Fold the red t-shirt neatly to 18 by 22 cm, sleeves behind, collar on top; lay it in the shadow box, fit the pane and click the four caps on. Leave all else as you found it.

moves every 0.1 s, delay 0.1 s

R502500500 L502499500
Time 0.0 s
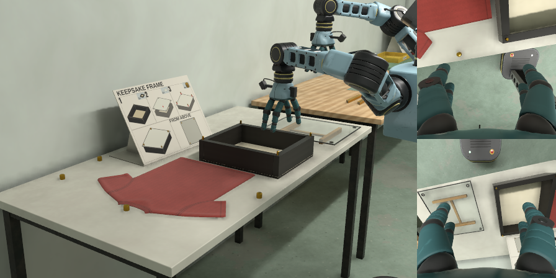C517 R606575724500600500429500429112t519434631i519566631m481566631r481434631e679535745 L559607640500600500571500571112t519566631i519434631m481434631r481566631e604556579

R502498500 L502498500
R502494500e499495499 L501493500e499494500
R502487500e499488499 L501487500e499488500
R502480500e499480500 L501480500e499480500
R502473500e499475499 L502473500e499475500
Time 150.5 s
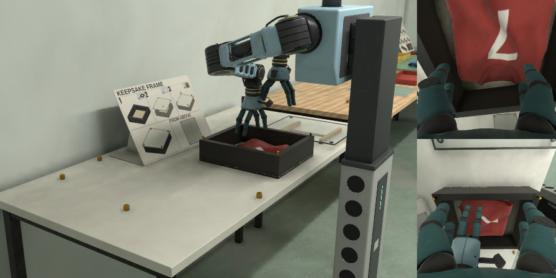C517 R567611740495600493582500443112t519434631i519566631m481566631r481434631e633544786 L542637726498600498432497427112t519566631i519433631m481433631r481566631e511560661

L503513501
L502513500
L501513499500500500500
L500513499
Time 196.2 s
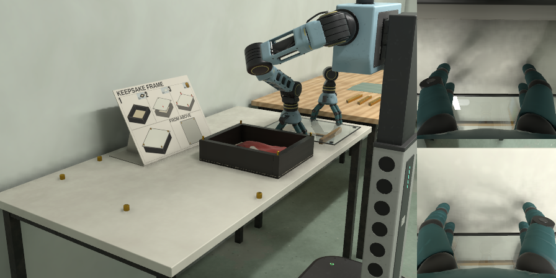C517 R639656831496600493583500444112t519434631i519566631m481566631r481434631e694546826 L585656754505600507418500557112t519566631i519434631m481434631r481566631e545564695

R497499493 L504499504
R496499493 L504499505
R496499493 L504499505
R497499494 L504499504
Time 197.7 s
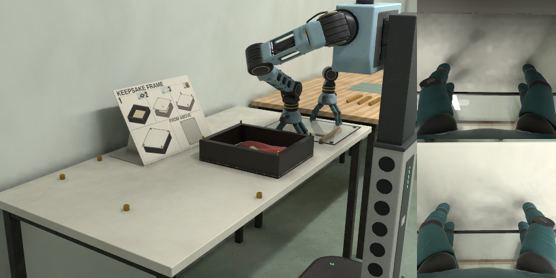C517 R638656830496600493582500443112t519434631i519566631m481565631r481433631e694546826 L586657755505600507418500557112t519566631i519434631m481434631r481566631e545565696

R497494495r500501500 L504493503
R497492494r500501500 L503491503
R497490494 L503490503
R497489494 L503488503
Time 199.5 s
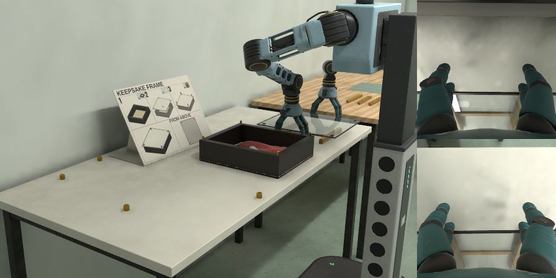C517 R638647830496600494582500443112t519434631i519566631m481566630r481434630e698543825 L586648755505600507418500557112t519566631i519434631m481434631r481566631e543560695

R496476493r500500501 L502474501
R495475492m500500501 L501474501
R494475491m500501501 L500474500
R493476490 L499476499
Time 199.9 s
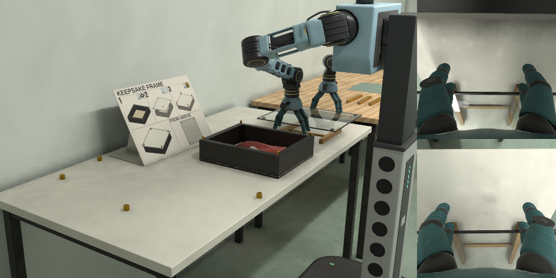C517 R638640829496600494582500443112t519434631i519566631m481566631r481434631e702541823 L586641754505600507418500557112t519566631i519434631m481434631r481566631e541557693

R493478489 L499478498
R494483489 L500482498m500500499
L501488499
R496494492m500500499 Lm500499500
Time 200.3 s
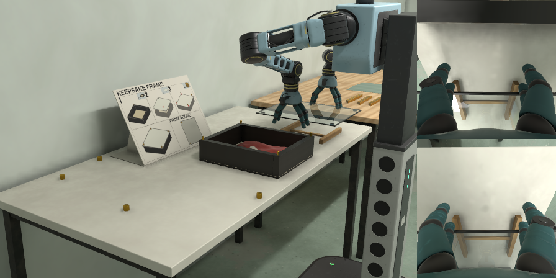C517 R636635828496600494582500443112t519434631i519566631m481566632r481434631e703540822 L584636753505600507418500557112t519566631i519434631m481435631r481566631e539554691

Lm500499500r500500501
hold
hold
R497497493 L503496502
R496495492 L502494501
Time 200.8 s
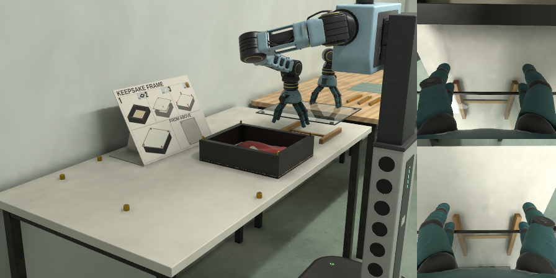C517 R636635828496600494582500443112t519434631i519566631m481566631r481434631e703540823 L584635752505600506418500557112t519566631i519434631m481434631r481566632e539554691

R493492490 L500492498
R491491486 L497491495
R488491483 L493491490r500500499
R485491479 L490490486
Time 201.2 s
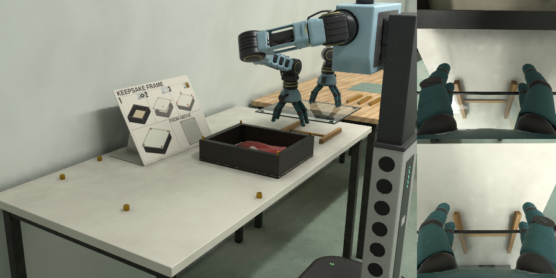C517 R635633826496600494582500443112t519434631i519566631m481566631r481434631e703539823 L583634751505600507418500557112t519566631i519434631m481434631r481566632e538553690

R483492476 L486491481
R480494473 L483494477
R478496470 L479496472m500500501r500501500
R476497467m500500501 L476498468
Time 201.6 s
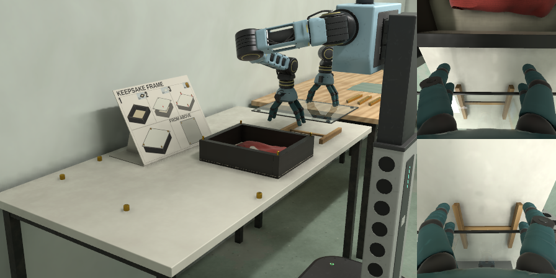C517 R630631820496600494582500443112t519434631i519566631m481566631r481434631e701540824 L578632745505600507418500557112t519566631i519434631m481434631r481566631e535550683

R474497465 L473498464
R472497463 L470499461
R470498461 L468499458
R469498459 L466500455
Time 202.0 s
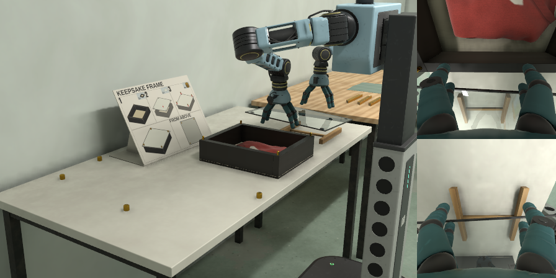C517 R621630808496600493583499444112t519434631i519566631m481566632r481434631e691544828 L568631732505600508418500557112t519566631i519434631m481434632r481566631e533547665

R467499457 L465500455
R465499454 L465500455
R463499451 L466500457
R462499449 L467500457
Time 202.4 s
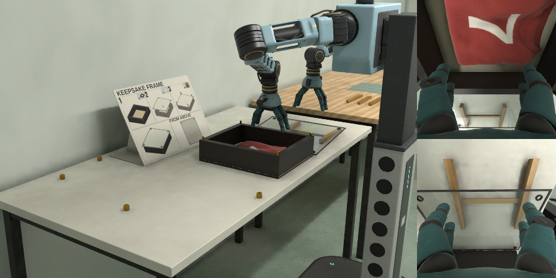C517 R610630795496600493583499444112t519434631i519566631m481566632r481434631e677550830 L557632718505600508418500557112t519566631i519434631m481434632r481566631e535544647

R461499448 L468500458
R461499447 L468499458
R461499448 L468499459
R462498449 L469500460
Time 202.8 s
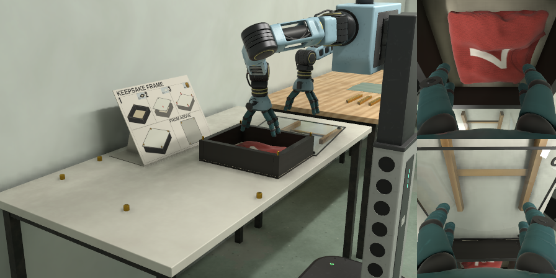C517 R597630778496600493583499444112t519434631i519566631m481566632r481434631e657557828 L547631705505600508418500557112t519566631i519434631m481434632r481566631e541542633

R463498451 L470500462
R464498452 L472500463
R466499454 L473500465
R468499456 L475500468
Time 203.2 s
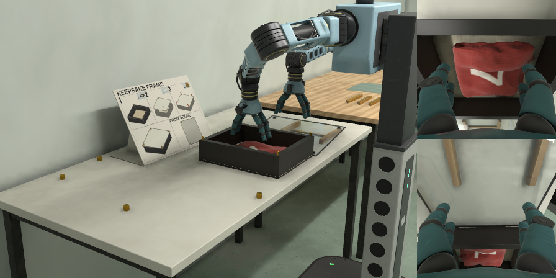C517 R585630763497600493583499444112t519434631i519566631m481566632r481434631e640562821 L537632693506600508418500557112t519566631i519434631m481434632r481566631e548541623

R470499460 L477500471
R472500463 L479500474
R475501467 L482502477
R478503470 L485503480
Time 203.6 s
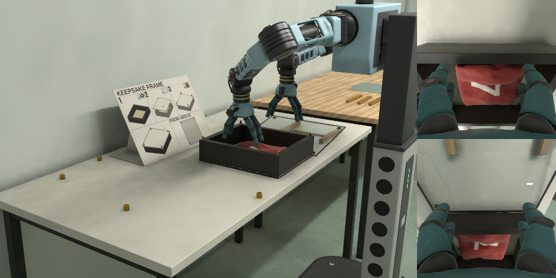C517 R577630752497600493583499444112t519434631i519566631m481566632r481434631e630565814 L530632686506600508418500557112t519566631i519434631m481434632r481566631e551540619

R481504474 L488505484
R484505477 L491505488
R487506481 L494506492
R490506485 L498505496
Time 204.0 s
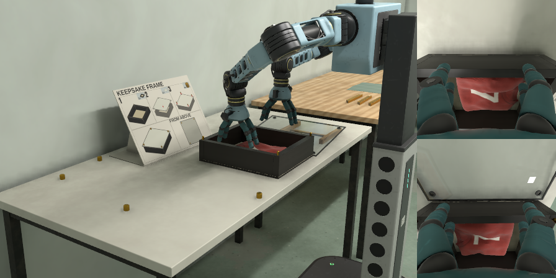C517 R570632743496600493583499444112t519434631i519566631m481566632r481434631e622567804 L526634680505600508418500557112t519566631i519434631m481434632r481566631e553540617

R494505490 L500504499
R497503494 L501502500
hold
R501500499
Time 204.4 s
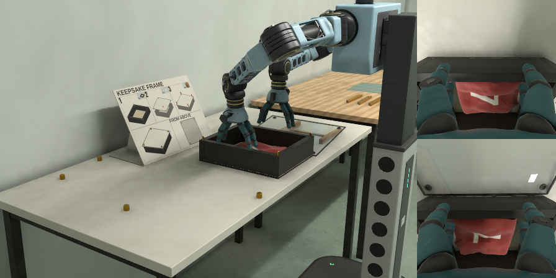C517 R568633740496600493583499444112t519434631i519566631m481566632r481434631e620568801 L526635680505600507418500557112t519566631i519434631m481434632r481566631e553541617

hold
hold
R509500512
R517500523
R524500533
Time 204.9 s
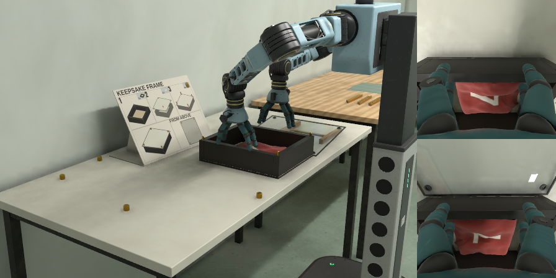C517 R569634743496600493583500444112t519434631i519566631m481566632r481434631e622568804 L525635680505600508418500557112t519566631i519434631m481434632r481566631e553541617

R527500537501501500500
R527502538
R527504537502501499500
R527507536502500499500
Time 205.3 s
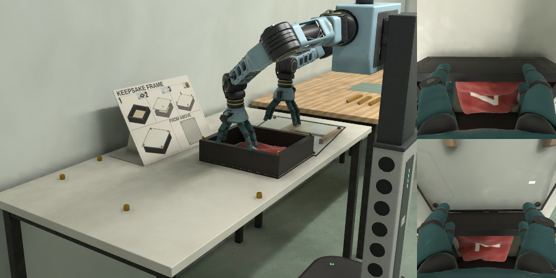C517 R577634755495600494582500443112t519434631i519566631m481566632r481434631e631566813 L526635680505600507418500557112t519566631i519434631m481434632r481566631e553541617

R527509536
R527511537502500498500
R526511537502500498500
R526511537
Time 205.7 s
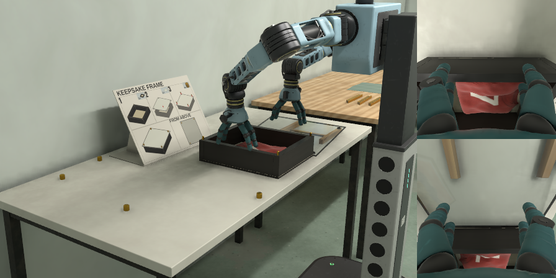C517 R585637766497600496582500443112t519434631i519566631m481566632r481434631e641565820 L526635680505600507418500557112t519566631i519434631m481434632r481566631e553541617

R526511536502500498500
R526512536
R525515535502500498500
R524519533503500499500
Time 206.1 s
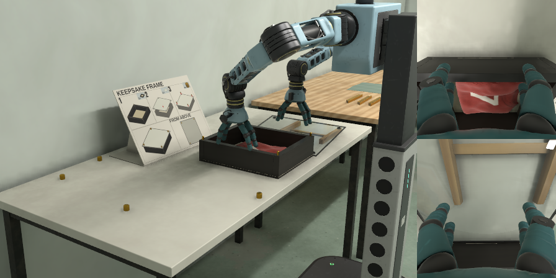C517 R592641776498600497582500443112t519434631i519566631m481566632r481434631e649564824 L526635680505600507418500557112t519566631i519434631m481434632r481566631e553541617

R522521530503500499500
R516517521
R510510512
hold
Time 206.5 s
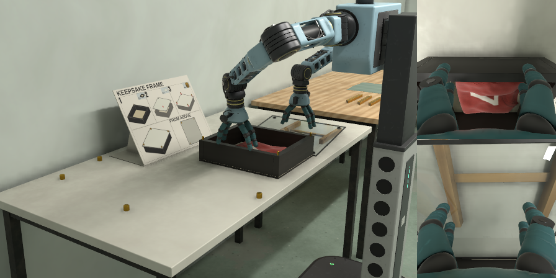C517 R598647785499600500582501443112t519434631i519566631m481566632r481434631e657563826 L526635680505600507418500557112t519566631i519434631m481434632r481566631e553541617

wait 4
R501500500
R501500501
hold
hold
hold
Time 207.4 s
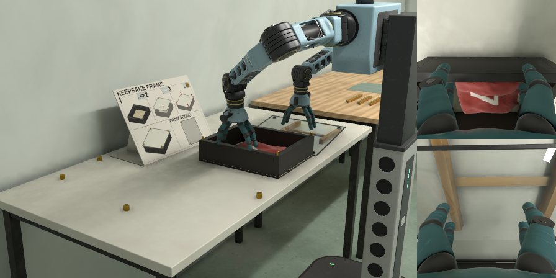C517 R599647786499600500582501443112t519434631i519566631m481566632r481434631e657563826 L526635680505600507418500557112t519566631i519434631m481434632r481566631e553541617

R502500500
R502502500
R502503500
R501504500
R501504500
R501504500
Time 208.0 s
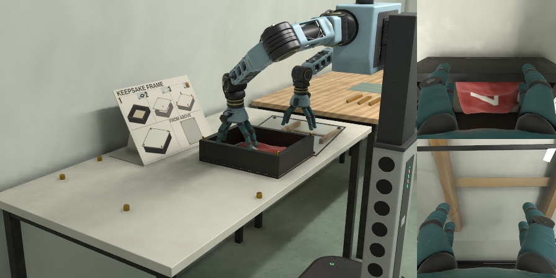C517 R599648786499600500582501443112t519434631i519566631m481566632r481434631e657563826 L526635680505600507418500557112t519566631i519434631m481434632r481566631e553541617

R502503500500500499500
R502503500
R502504501
R501504501
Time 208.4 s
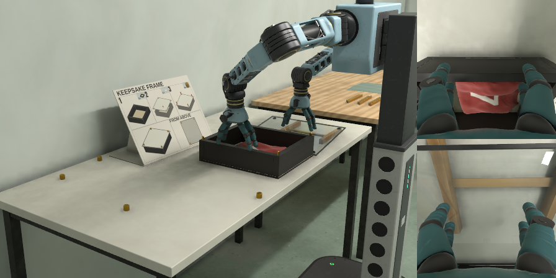C517 R599649786500600500582500443112t519434631i519566631m481566632r481434631e657564826 L526635680505600507418500557112t519566631i519434631m481434632r481566631e553541617

R501504501
R501504500
R501504500
R501504500
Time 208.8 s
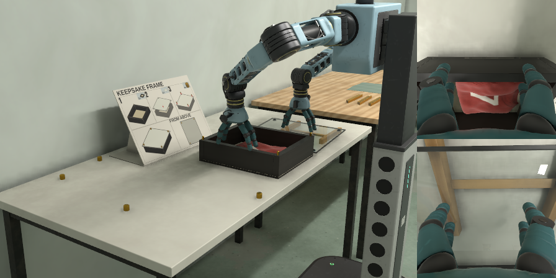C517 R599651786500600500582500443112t519434631i519566631m481566632r481434631e657564825 L526635680505600507418500557112t519566631i519434631m481434632r481566631e553541617

hold
hold
Rm500500499
hold
hold
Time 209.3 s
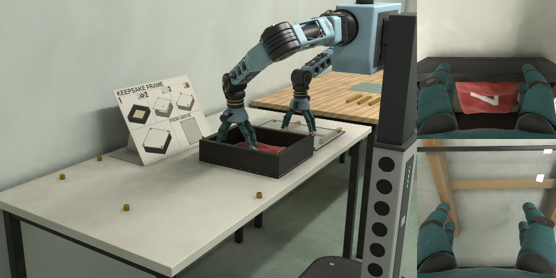C517 R599652786500600500582500443112t519434631i519566631m481566631r481434631e657565825 L526635680505600507418500557112t519566631i519434631m481434632r481566631e553541617

R502501500
R502502500
hold
R501502501
R501502501t500501501
R501503501m500500501
R502503501
R503503502m500499501
R504502504t499501500
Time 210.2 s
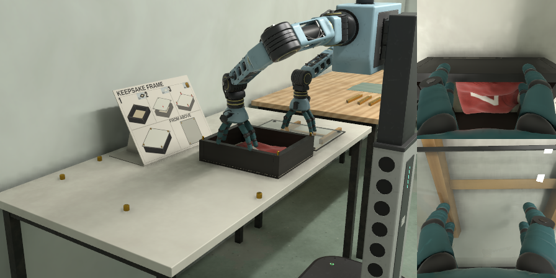C517 R599652786500600500582500443112t519434631i519566631m481567631r481434631e657565825 L526635680505600507418500557112t519566631i519434631m481434632r481566631e553541617

R505503506
R507503509
R509503511m500498500
R510503512t501501500
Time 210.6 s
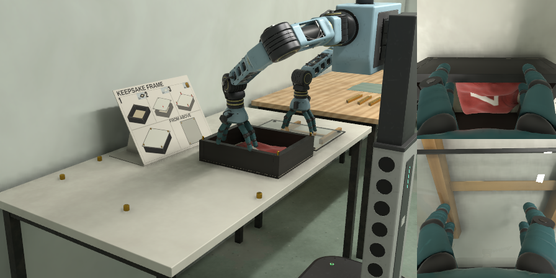C517 R600652787500600500582500443112t518434631i519567631m481567631r481433631e658564826 L525635679505600508418500557112t519566631i519434631m481434632r481566631e553541617

R510503513r500501500
R510503513
R511503513t501501501
R510503511i500498501m500498501
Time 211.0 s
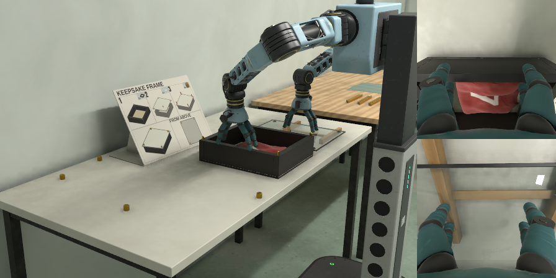C517 R602652791500600500582500443112t518434631i519567631m481566631r481433631e662563827 L526635680505600508418500557112t519566631i519434631m481434632r481566631e553541617

R507503508
Rr500502501
Rt501502501
Ri500497501
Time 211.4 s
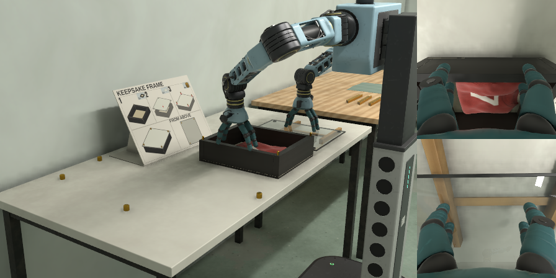C517 R604652793500600500582500443112t518433631i519567631m481566631r481433631e663562827 L526635679505600508418500557112t519566631i519434631m481434632r481566631e553541617

R503503502r500502501
hold
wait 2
R502502501r500503501 L511490508499500501500
R501501500t501503500 L521482516
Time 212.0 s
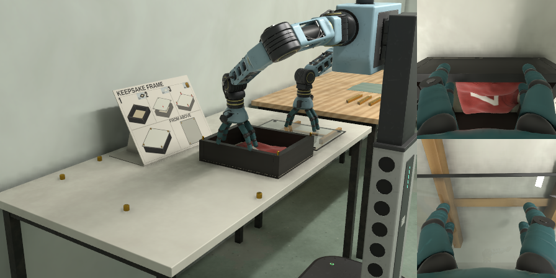C517 R604652793500600500582500443112t518433631i519567631m481566631r481433631e663562827 L526635680505600507418500557112t519566631i519434631m481434632r481566631e553541617

R497501501i500497501 L529479524498500501500
R493501501 L533482527498500501500
R489501501i500496502 L535489529
R487501501 L537495530499500501500
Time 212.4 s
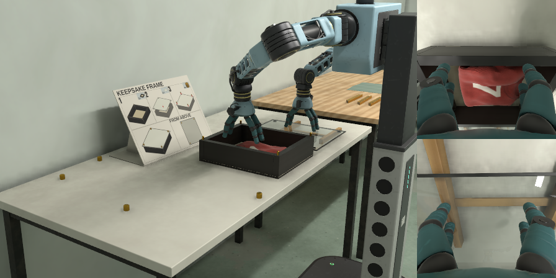C517 R603652793500600500582500443112t519436631i519566631m481566631r481436631e662562827 L534629687504600506418500557112t519566631i519434631m481434632r481566631e552540619

R485501501t500499500m500497501 L537498531
R485501501r500499500 L538500531
R485501501t500498501r500498500 L538500531
R485501501t500498500m500498501r500497499 L539500532500500500500e478505533
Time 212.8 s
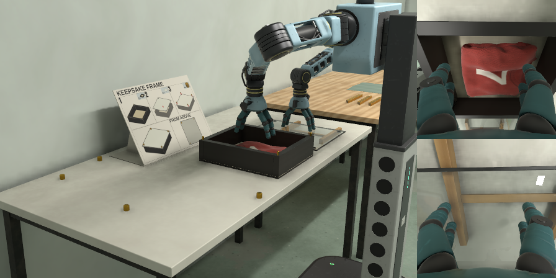C517 R599652794500600500582500443112t519436631i519565632m481565631r481437632e659563826 L544629695503600505418500557112t519566631i519434631m481434632r481566631e547542624

R485501501t499499500i500498500r500497499 L538500532499500500500
R485501501m500499501r500497499 L538500531
R485501501t499499500i500499500 L538500531
R485501501r500498499 L538500531500500500500
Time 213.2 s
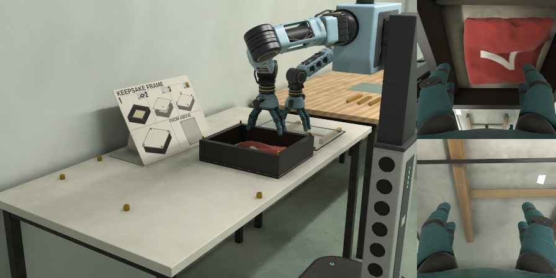C517 R594652794500600500582500443112t519434631i519565631m481566631r481434631e655564825 L557629706502600503418500557112t519566631i519434631m481434632r481566631e539544638

R485501501 L538500531
R485501501m500499500 L538500531500500500500
R485501501t500500499 L538500531
R485501500i500500501 L538500532500500500500e494512555
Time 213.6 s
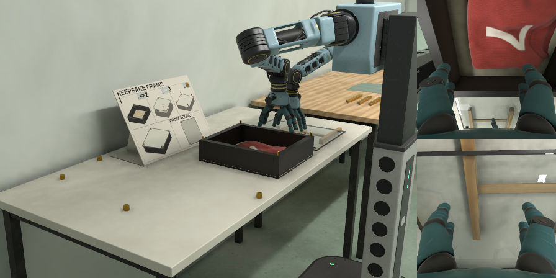C517 R589652794500600500582500443112t519434632i519565631m481566631r481433631e651564824 L569629716502600503417500557112t519566631i519434631m481434632r481566631e534549653

R485500501 L538501532
R485500500i500499500m500498501 L538500532500500500500
R486500501t499500500 L538500531499500500500
R486500500 L538500530
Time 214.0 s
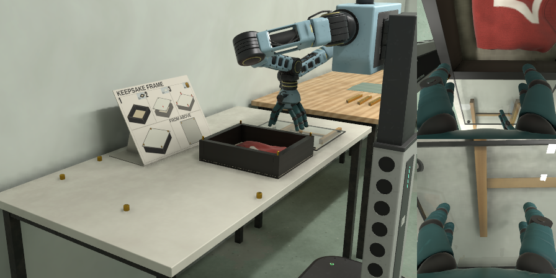C517 R584652795500600500582500443112t519434631i519567631m481566631r481433631e648565823 L580629727501600502417500556112t519566631i519434631m481434632r481566631e534553671

R486500500 L538500530
R485500500 L538501531500500501500
R485500500r500500501 L538503530501500502500
R485500501 L537507530502500504500
